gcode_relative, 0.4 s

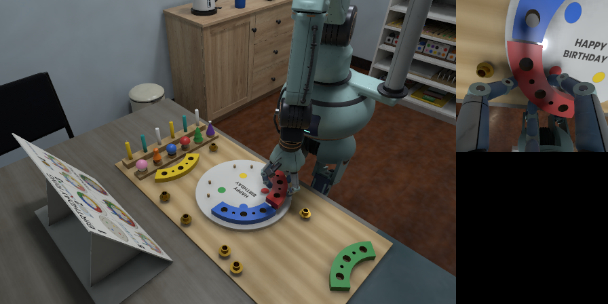R 341 133 60, 0 -2 -100, -38 -93 2, 50, tips 0 -32 146, 32 18 146, -26 16 146. Base. Camera 934 518 744, -54 -56 -63, -72 69 0

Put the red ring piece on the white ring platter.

G91 G1 X0.0 Y0.2 Z-7.3 A-0.5 B0.2 C-0.6 S35.2
